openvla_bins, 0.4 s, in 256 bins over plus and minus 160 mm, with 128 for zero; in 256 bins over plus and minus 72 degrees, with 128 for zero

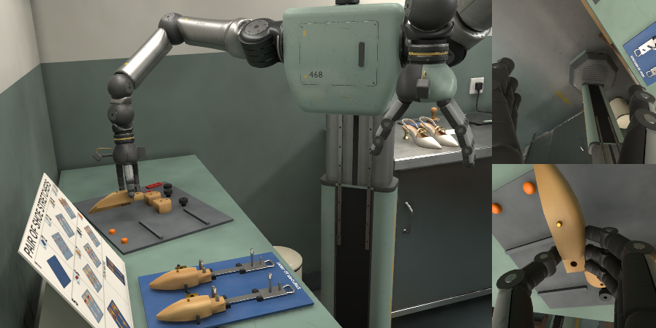R -348 82 1449, 9 99 14, -30 -11 95, 22, tips 0 -21 144, 23 20 147, 0 19 146, -23 19 147. L 296 -23 808, 4 96 29, -89 -9 45, 126, tips 0 76 145, 23 -74 147, 0 -74 147, -23 -74 147. Base. Camera 1429, -4 -96 -29

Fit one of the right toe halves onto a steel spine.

169 144 67 129 133 130 14 128 128 128 128 128 128 128 128 128 128 128 128 128 128 128 128 128 128 255 128 128 128 128 128 128 128 128 128 128 128 128 128 128 128
